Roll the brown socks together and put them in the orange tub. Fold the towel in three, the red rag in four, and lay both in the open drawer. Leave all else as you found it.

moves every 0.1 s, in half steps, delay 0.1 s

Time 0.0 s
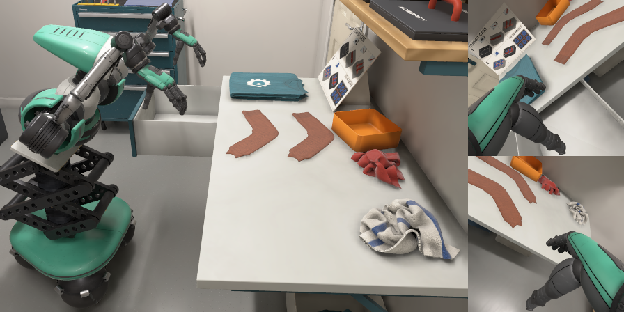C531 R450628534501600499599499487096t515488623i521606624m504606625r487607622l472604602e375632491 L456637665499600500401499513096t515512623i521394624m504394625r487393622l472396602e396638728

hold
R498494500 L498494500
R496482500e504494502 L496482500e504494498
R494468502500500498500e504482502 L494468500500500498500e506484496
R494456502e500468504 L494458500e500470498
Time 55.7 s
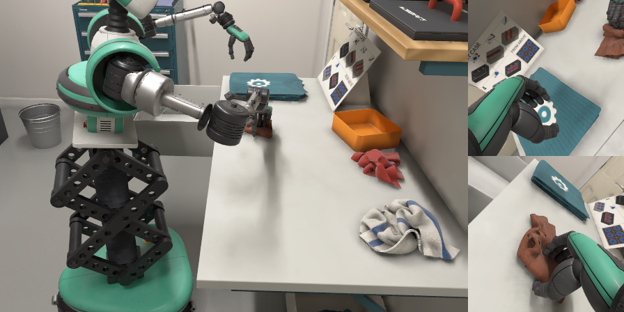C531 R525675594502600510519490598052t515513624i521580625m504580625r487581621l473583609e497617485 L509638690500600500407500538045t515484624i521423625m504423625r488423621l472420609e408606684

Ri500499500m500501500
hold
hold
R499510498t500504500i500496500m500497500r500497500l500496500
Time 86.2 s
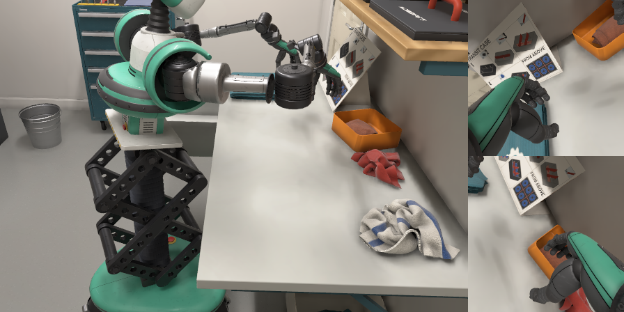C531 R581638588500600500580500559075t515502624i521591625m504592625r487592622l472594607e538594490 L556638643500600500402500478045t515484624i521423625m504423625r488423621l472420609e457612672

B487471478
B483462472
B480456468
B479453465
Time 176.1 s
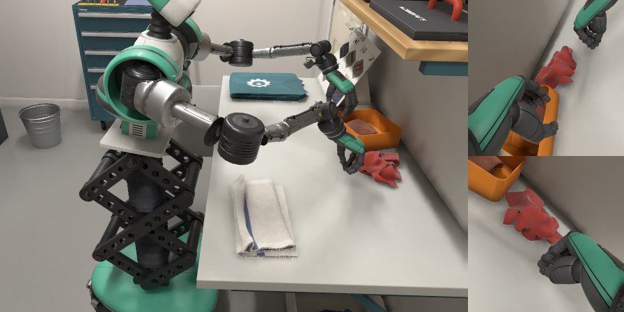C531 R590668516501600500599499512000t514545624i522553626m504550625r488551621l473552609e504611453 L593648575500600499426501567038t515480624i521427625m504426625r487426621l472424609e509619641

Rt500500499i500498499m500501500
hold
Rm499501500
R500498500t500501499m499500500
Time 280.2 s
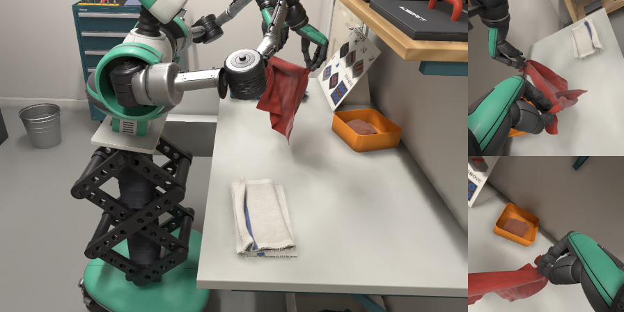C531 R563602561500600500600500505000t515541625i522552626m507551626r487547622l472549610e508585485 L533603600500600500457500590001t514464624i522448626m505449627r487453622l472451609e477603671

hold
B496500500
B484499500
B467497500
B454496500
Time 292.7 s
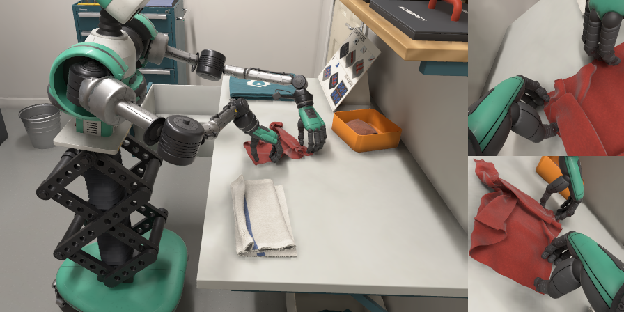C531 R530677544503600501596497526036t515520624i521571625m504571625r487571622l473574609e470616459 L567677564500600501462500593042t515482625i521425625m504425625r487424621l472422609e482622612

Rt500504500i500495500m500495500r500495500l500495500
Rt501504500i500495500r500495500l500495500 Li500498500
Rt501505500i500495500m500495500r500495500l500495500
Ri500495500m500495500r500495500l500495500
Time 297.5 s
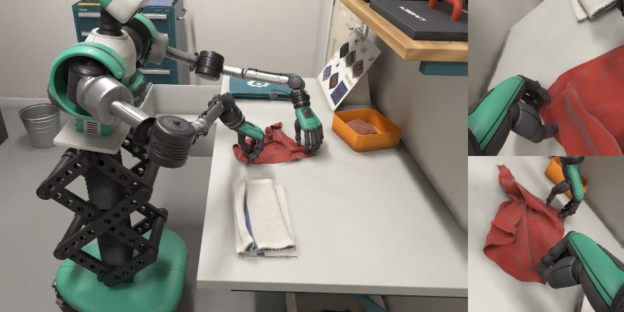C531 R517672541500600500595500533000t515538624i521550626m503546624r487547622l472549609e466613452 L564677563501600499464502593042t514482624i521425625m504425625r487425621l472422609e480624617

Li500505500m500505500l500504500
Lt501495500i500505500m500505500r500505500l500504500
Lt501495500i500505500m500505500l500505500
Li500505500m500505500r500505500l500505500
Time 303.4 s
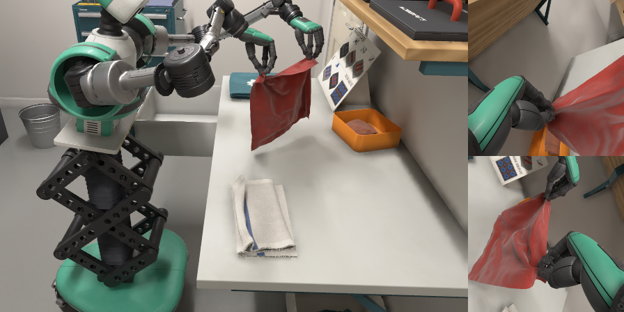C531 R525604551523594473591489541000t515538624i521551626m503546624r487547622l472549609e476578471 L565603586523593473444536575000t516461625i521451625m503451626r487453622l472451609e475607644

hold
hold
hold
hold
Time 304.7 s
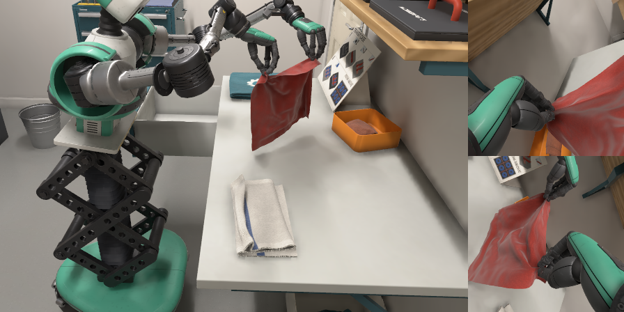C531 R529603548525592471591488541000t515538624i521551626m503546624r487547622l472549609e476578470 L569604583525592471444538574000t516461625i521451625m503451626r487453622l472451609e476607642

R562506448492500492500 L564520448490498492500
R531528479502500500500e498514486 L531534479500500498500
R496548512512500510500e502518494 L496550512512506506500
R467562539516500513500 L469560539518508511500
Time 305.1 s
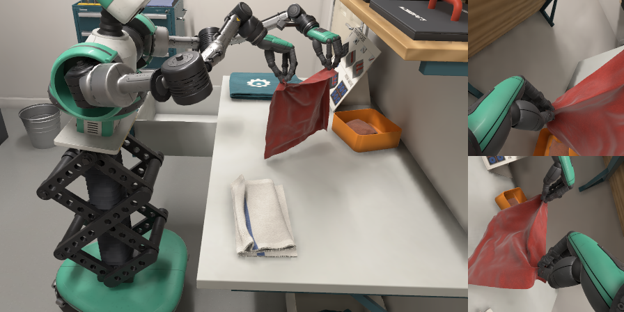C531 R540605539528591468590487541000t515538624i521551626m503546624r487547622l472549609e474580466 L580608574527591468445542572000t516461625i521451625m503451626r487453622l472451609e481607631

R454564553516500513500 L456564553518506513500e477518547
R448564560516500514500 L450564560518506513500
R446562560516500514500 L448560562516506512500
R444560562514500512500 L444558562514504512500
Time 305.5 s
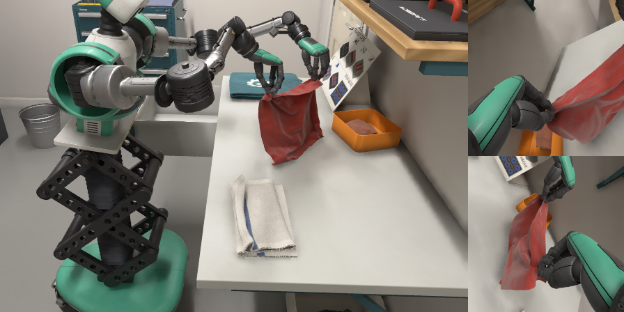C531 R530620551517596480591492540000t515538624i521551626m503546624r487547622l472549609e476586468 L570623586517597480446526580000t516461625i521451625m503451626r487453622l472451609e477610639

R442554564510500510500 L442554564510502510500
R440550568508500510500 L440550568508502510500
R438548570508500508500 L440548570508500508500
R440548570508500508500e513520548 L440546570508500508500
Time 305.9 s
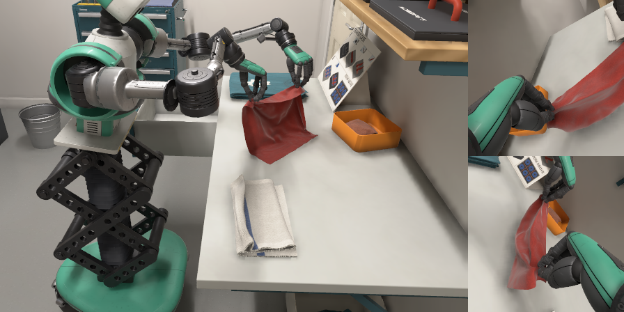C531 R518632565510599488592495539000t515538624i521551626m503546624r487547622l472549609e479592474 L558634600511599487446517583000t516461625i521451625m503451626r487453622l472451609e468616650

R440548568508500508500 L440546568508500508500
R440548568508500506500 L440546568508502508500
R442546564508500506500 L444544564508500508500e443494546
R463530541 L463528541504500506500
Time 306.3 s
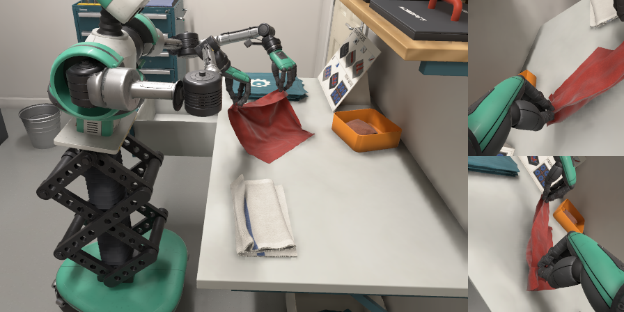C531 R505642580506600493592497539000t515539624i521551626m503546624r487547622l472549609e482597485 L546644614507600493446509583000t516460625i521451625m503451625r487453622l472451609e456618662

R486510514
L500500500
hold
hold
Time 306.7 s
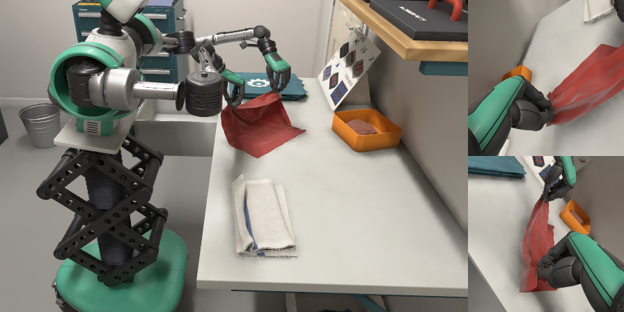C531 R502645583505600495592498539000t515539624i521551626m503546624r487547622l472549609e482599490 L542647618505600495445507584000t516460625i521451625m503451625r487453622l472451609e451617665

hold
hold
hold
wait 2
R519508473496492496500 L512504484496494496500
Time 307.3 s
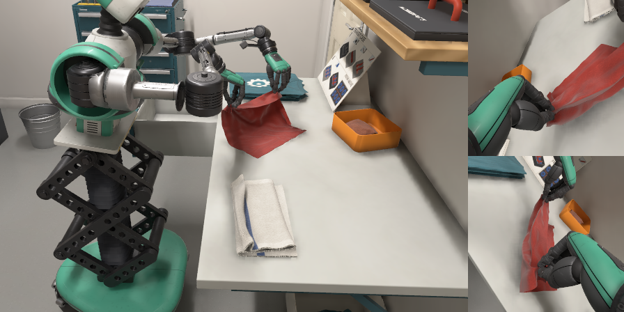C531 R502645583505600495592498539000t515539624i521551626m503546624r487547622l472549609e482599489 L542647618505600494445507584000t516460625i521451625m503451625r487453622l472451609e451617665

R540516449490486490500 L525510467490486490500
R552524434488486488500 L535518457488486486500
R552528438488488488500e490496450 L539524457488488486500
R550540444488492486500e491500462 L543536457488492486500
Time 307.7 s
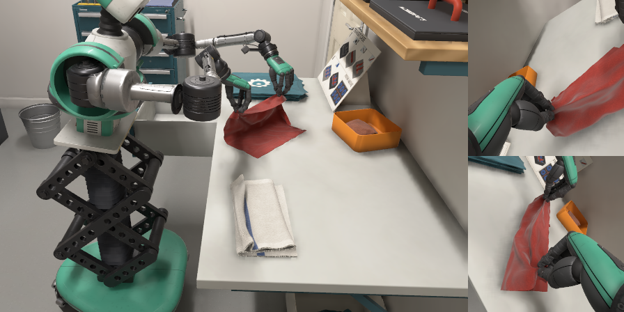C531 R509647575511599490589495546000t515539624i521551626m503546624r487547622l472549609e481600482 L547648612511599489440515579000t516461625i521451625m503451626r487453622l472451609e452620664

R547546453488496486500 L545544459488496486500
R541552459492500490500 L543550461492500490500
R539552463496502494500 L541550463496500494500
R537554465 L537552465
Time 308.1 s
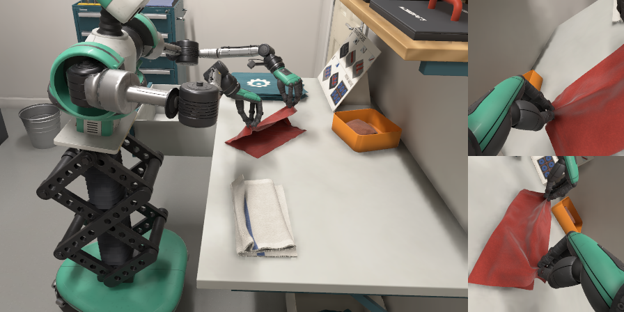C531 R518655565519597483586492550000t515538624i521551626m503546624r487547622l472549609e480601475 L555655605519597482439525575000t516461625i521451625m503451626r487453622l472451609e456626658

R531550469 L531548469
R519532481 L517530481
hold
hold
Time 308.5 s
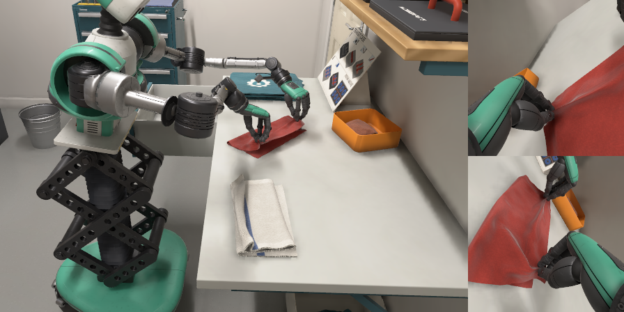C531 R526666558520596481587492549000t515538624i521551626m503546624r487547622l472549609e478606471 L563666597520596481440527575000t516461625i521451625m503451626r487453622l472451609e461630650

L498498502
hold
hold
hold
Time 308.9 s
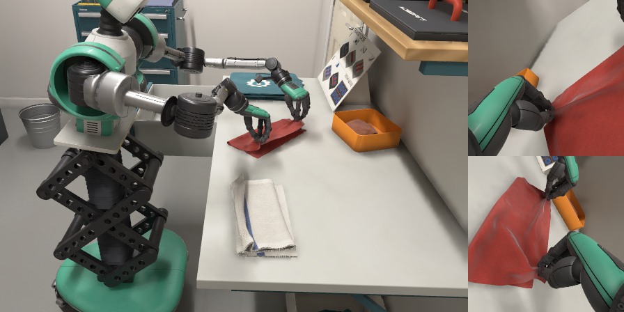C531 R526666558520596481587491549000t515538624i521551626m503546624r487547622l472549609e478606471 L563666597520596481440527575000t516461625i521451625m503451626r487453622l472451609e461630651

R498508500504490508500 L498508504504494506500
R498518498508482514500e493498478 L496518506508488514500
R498524496513480518500 L494524506513488518500
R498526498513484518500 L494524504515490518500
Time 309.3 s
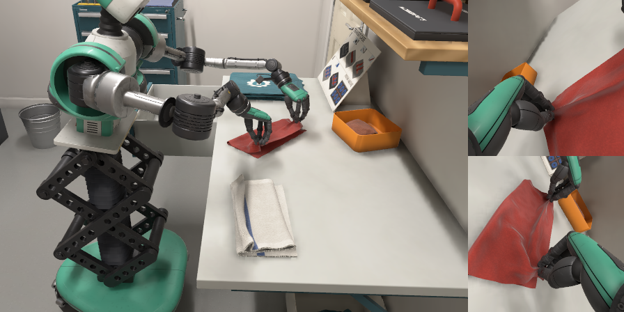C531 R525669558515598486583495556000t515539624i521551626m503546624r487547622l472549609e477606469 L562669599515598486434520573000t516461625i521451625m503451626r487453622l472451609e462629650

R498524500515490520500 L494524506517494517500
R498522500517496517500 L494524506515498518500
R500514500512500512500 L494514504510500512500
hold
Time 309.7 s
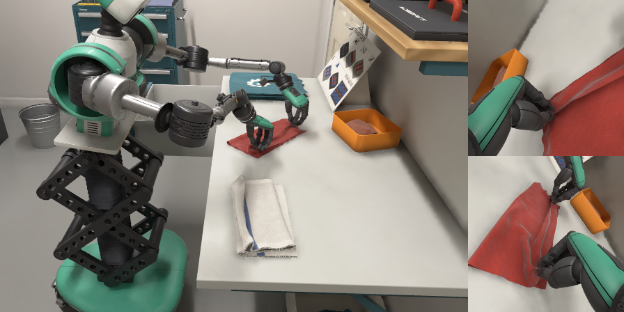C531 R525673558505600496580499561000t515539624i521551626m503546624r487547622l472549609e476608466 L561673600504600496431506572000t516461625i521451625m503451626r487453622l472451609e465628648

hold
L500500500
R498500500 L500500500
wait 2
R500504500t506538478i497477488m502493495r500502500l500502500 L500504500t505461478i497522489m502510494r500498500l500498501
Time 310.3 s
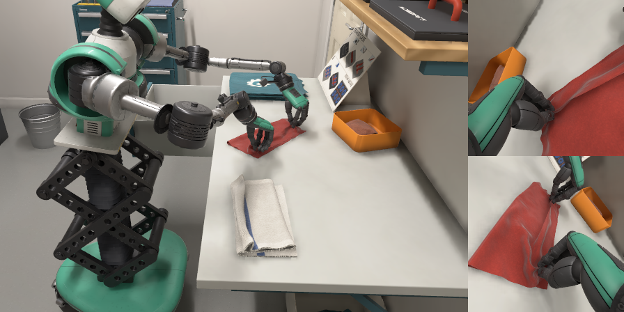C531 R525674558503600498580499560000t515539624i521551626m503546624r487547622l472549609e475609465 L560674600502600498431503572000t516460625i521451625m503451626r487453622l472451609e465628648

R498508500t503518491i499497498m501506499r499512501l498510501 L500510500t502482491i499501499m501496498r500488501l498490502
R498510500t501492499i500516501m499522502r499521500l499522501 L500512502t500509499i500483501m500482500r500479501l499480501
R496508498t500481500i499519500m500525502r499523500l500523500 L502510504t499520500i499482500m500476501r500479501l499478500
R494504492t500475502i499521499m501522500r501515499l501515499 L506502506t499525501i499478498m500480500r501488499l501486499
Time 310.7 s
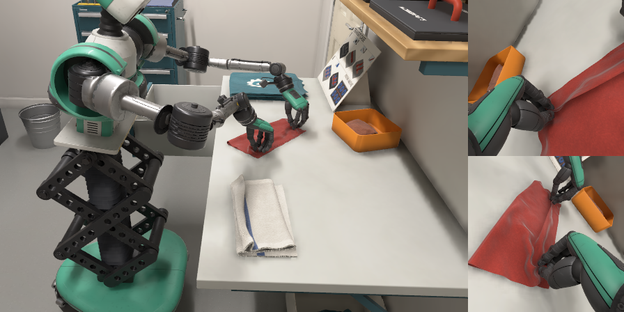C531 R524676558503600498580499560000t515542622i521555626m503554624r486558623l471559610e475610465 L560676600502600498431503572000t516459623i521445626m504445625r487443622l471442610e465628647

R490494488t499484502i500512499m501510500r501508499l501508499 L508494510t499516501i500487499m500490500r501491499l501492499
R490472488i500505499 L508470510t499505500l502495499e506482504
R494448490t500500501l501502500 L508448510i501500500r500496500e506474508
R496430494t500501500i500499500m500499500 L506428506t500499500i500501500
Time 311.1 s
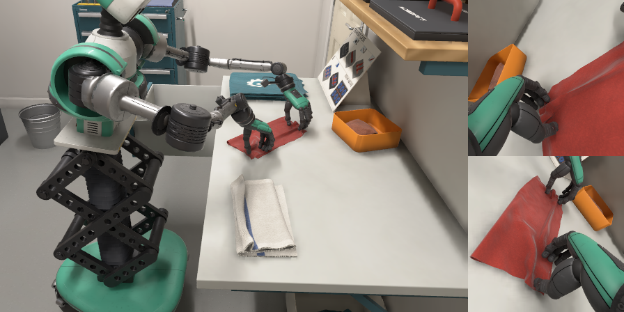C531 R523674556503600498580499560040t515519624i521574625m504574625r487573621l472575610e474609463 L562674602502600498431503572040t515481624i521426625m504426625r488427622l472426609e466627647

R496424496 L502426504
R498420498e500458494 L502420502
R498424500e500458496 L502422500
R500450500 L500448500
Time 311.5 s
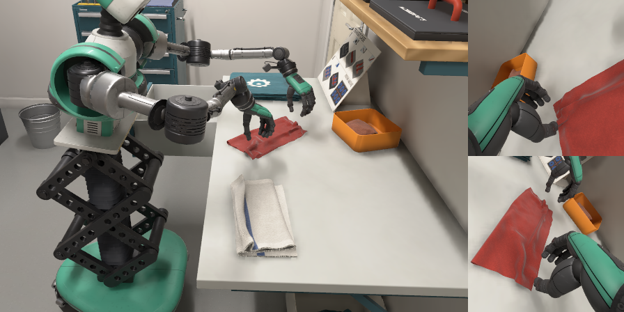C531 R522661555503600498580499560039t515520625i521573625m504574626r487574621l473576610e474602461 L563661603502600498431503572038t515480624i521427625m504426625r488426622l473424609e468621648

L498482500
hold
R500500500
B500499501
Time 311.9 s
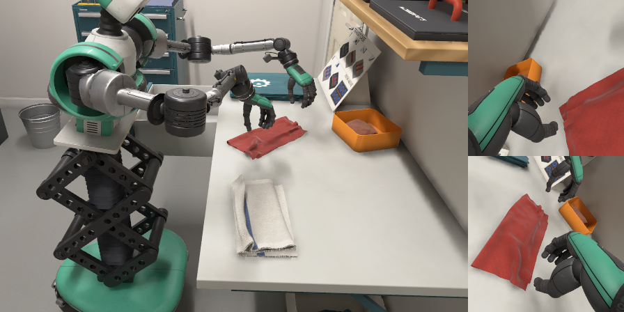C531 R522653555503600498580499560038t515520625i521573625m504573626r487574621l473576610e474599460 L563653603502600498431503572038t515480624i521427625m504426625r488426622l473424609e469619649

B499494510
B497485527
B496475545
B495467558
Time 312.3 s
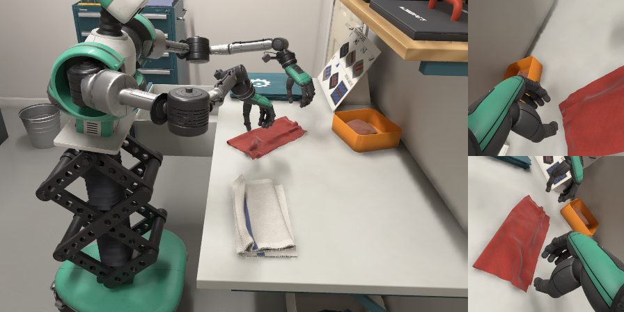C531 R521653557503600498578499563038t515520625i521573625m504573626r487574621l473576610e476599460 L561653606502600498428503570038t515480624i521427625m504426625r488426622l473424609e465619648

B495463565
B495463565
B495468557
B496476543
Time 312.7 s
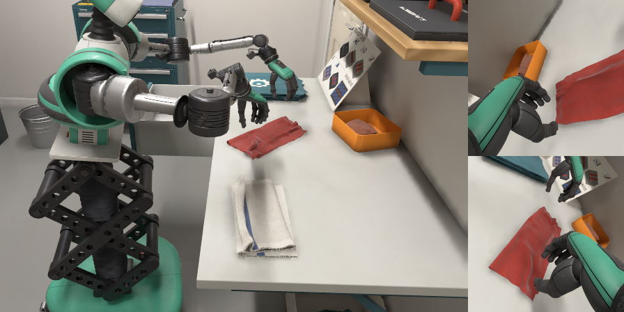C531 R517653563503600499568499574038t515520625i521573625m504573626r487574621l473576610e489599461 L548653617503600498419503558038t515480624i521427625m504426625r488426622l473424609e445619644

B498487525
hold
hold
hold
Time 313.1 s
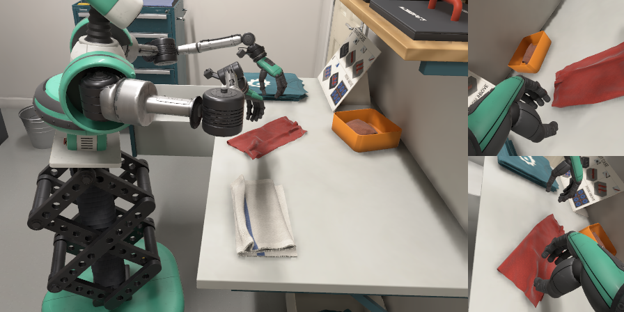C531 R513653567503600499559499581038t515520625i521573625m504573626r487574621l473576610e495599462 L539653624503600499413503549038t515480624i521427625m504426625r488426622l473424609e435619641

hold
hold
hold
hold
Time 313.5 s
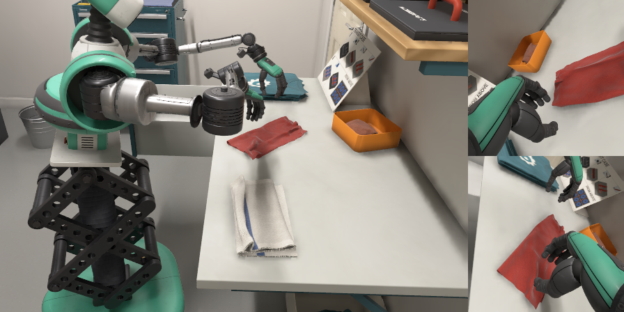C531 R514653568503600499559499581038t515520625i521573625m504573626r487574621l473576610e495599463 L539653625503600499413503549038t515480624i521427625m504426625r488426622l473424609e436619641

hold
R511502490501496502500t500498500i500503500m500503500r500503500l500503500 L476502473498486499500t500503500i500497500m500498500r500497500l500497500
R522502479505492503500t500497500 L453502442496470499500
R531504471507490504500 L439504426494462498500
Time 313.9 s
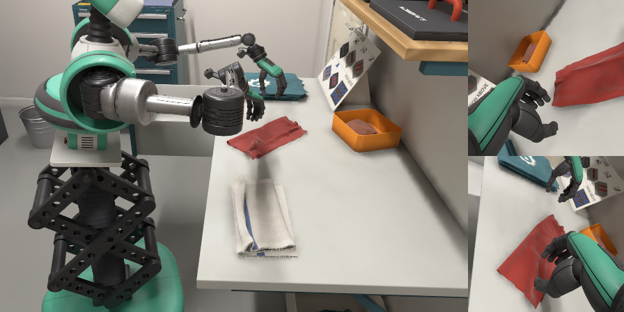C531 R514653567502600499558499581039t515520625i521574625m504574626r487574621l473576610e495599462 L538653623503600498411503546039t515480624i521426625m504426625r488426622l473423609e434619642

R528504472507490504500 L442502424492462498500
R530504473505488505500 L441506426492464500500
R530504475505488505500 L443506427493464502500
R529504475505490505500 L443504427494464500500
